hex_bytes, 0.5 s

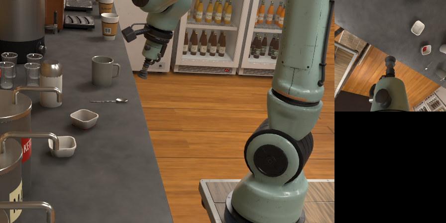R -13 436 1113, -23 97 -3, -84 -18 52, 40. Camera 735, 5 42 90, 99 -11 0

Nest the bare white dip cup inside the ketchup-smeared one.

73EB82C5B61E9258F9000
